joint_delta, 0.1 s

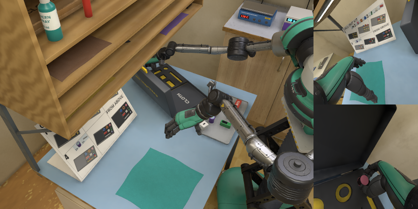R joints 54 29 -26 34 38 -39 3, 683 -440 851, 11 -1 -99, 97 -22 11, 21, tips 15 29 124, 24 66 125, 5 63 124, -10 43 56, -22 42 51. L joints 98 46 -100 117 54 -73 79, 488 100 1021, 0 0 -100, -100 0 0, 96, tips 15 12 123, 21 -106 124, 4 -106 125, -13 -107 122, -28 -104 102. Torso joints 321. Base. Camera 536 775 1846, 6 -70 -71, -100 -8 0

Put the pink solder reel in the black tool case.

R504495500484502508493486t502518495i498490497m500495498r500500500l500500500 L500498500497501500499500 B500500500
